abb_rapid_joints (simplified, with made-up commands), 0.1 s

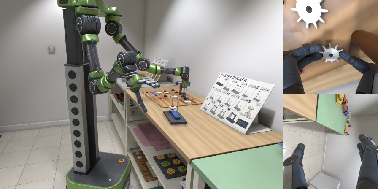R joints 35 9 121 0 -106 -1, 533 -537 227, 74 -50 -45, 37 -25 89, 126, tips 0 -75 146, 12 74 147, -12 74 147. L joints 3 36 52 -40 -82 -95, 681 317 9, 0 0 -100, 11 99 0, 36, tips 0 27 129, 12 -26 131, -12 -26 131. Torso joints 676. Base. Camera 691 -1395 482, -22 94 -26, 97 23 1
T_ROB_R: MoveAbsJ [35.2,8.7,120.9,0.3,-106.4,-0.7], v10, fine, tool0;
T_ROB_R: g_MoveTo 126.1;
T_ROB_R: Set_thumb [0.0,-74.9,145.6];
T_ROB_R: Set_index [11.5,73.7,146.7];
T_ROB_R: Set_middle [-11.5,73.7,146.7];
T_ROB_L: MoveAbsJ [2.5,35.9,51.6,-39.9,-82.1,-95.2], v10, fine, tool0;
T_ROB_L: g_MoveTo 36.2;
T_ROB_L: Set_thumb [0.0,27.3,129.3];
T_ROB_L: Set_index [11.5,-25.6,130.6];
T_ROB_L: Set_middle [-11.5,-26.3,131.0];
Set_torso [675.8];
Set_base [0.0,0.0,0.0];

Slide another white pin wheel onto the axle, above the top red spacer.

T_ROB_R: Set_index [11.5,73.6,146.8];
T_ROB_R: Set_middle [-11.5,73.6,146.8];
T_ROB_L: MoveAbsJ [2.5,35.8,51.7,-39.7,-82.2,-95.3], v10, fine, tool0;
T_ROB_L: g_MoveTo 18.9;
T_ROB_L: Set_thumb [0.0,23.4,128.2];
T_ROB_L: Set_index [11.5,-22.7,129.9];
T_ROB_L: Set_middle [-11.5,-22.8,129.8];
Set_base [0.1,0.1,0.0];
